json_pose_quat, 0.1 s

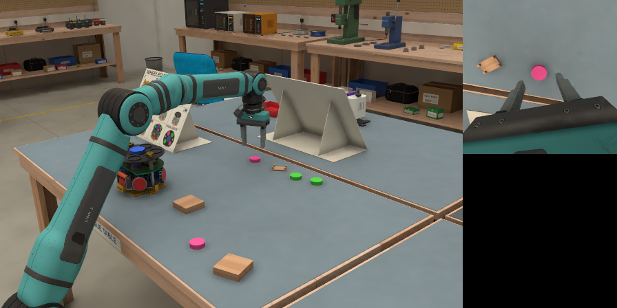R 939 223 71, 0 0 -100, -50 87 0, 62. Base. Camera -100 -1189 670, 52 78 -34, 82 -57 -4
{"arm": {"position": [0.939, 0.223, 0.071], "rotation": [0.001, 0.258, -0.966, -0.002], "gripper": 0.062}, "base": [0.000, 0.000, 0.000]}

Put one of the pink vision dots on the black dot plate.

{"arm": {"position": [0.943, 0.223, 0.063], "rotation": [0.000, 0.259, -0.966, -0.001]}}
